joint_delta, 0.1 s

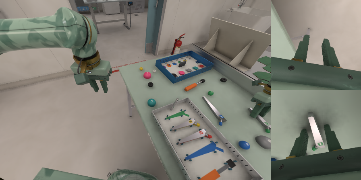R joints 105 59 -114 59 -119 110 -52, 492 -554 16, -33 -10 -94, 27 -96 1, 35. L joints 118 49 -94 124 138 -110 112, 425 185 162, 0 0 -100, -3 100 -1, 28. Torso joints 227. Base. Camera 192 11 456, 64 9 -76, 14 -99 0

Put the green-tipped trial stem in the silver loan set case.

R500499500498500501498465 B500500500
